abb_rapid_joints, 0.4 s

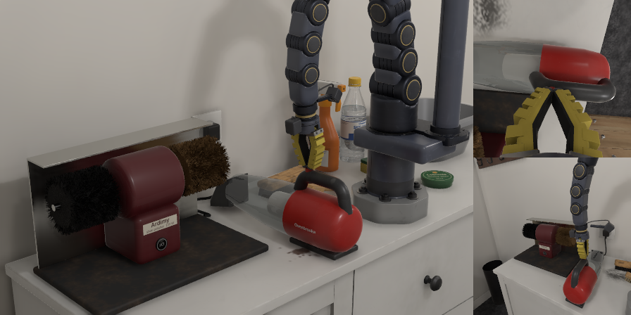R joints 3 5 -2 35 6 10 -8, 242 -12 170, -14 0 -99, -1 100 0, 0. Camera 1267 930 647, -63 -71 -32, -74 67 -1
MoveAbsJ [2.6,5.4,-1.7,35.4,6.1,10.1,-7.9], vmax, fine, tool0;
g_MoveTo 0.0;

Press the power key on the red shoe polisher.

MoveAbsJ [0.1,7.8,-6.7,30.4,8.3,13.9,-2.6], vmax, fine, tool0;
